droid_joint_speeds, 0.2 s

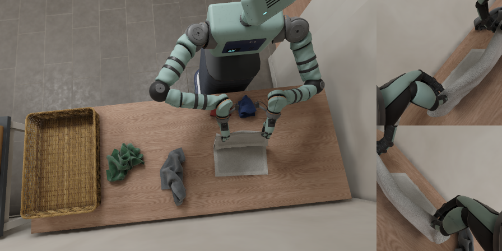R joints 89 60 -82 123 65 -91 120, 521 -122 136, 17 0 -99, 98 2 17, 1, tips 14 34 103, 18 48 105, 4 47 104. L joints 57 38 -42 120 62 -113 96, 524 83 137, 18 -3 -98, -98 12 -18, 2, tips 14 -34 103, 18 -49 105, 3 -49 104. Torso joints 213. Base. Camera 659 -306 1186, -20 1 -98, 9 100 -1

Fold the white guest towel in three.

[0.00, 0.01, 0.00, 0.02, 0.01, -0.01, 0.01, 1.00, 0.000, 0.000, 0.000, 0.000, 0.000, 0.000, 0.000, 0.000, 0.000, 0.00, 0.00, 0.00, 0.00, 0.00, 0.00, 0.00, 1.00, 0.000, 0.000, 0.000, 0.000, 0.000, 0.000, 0.000, 0.000, 0.000, 0.000, 0.000, 0.000, 0.00]
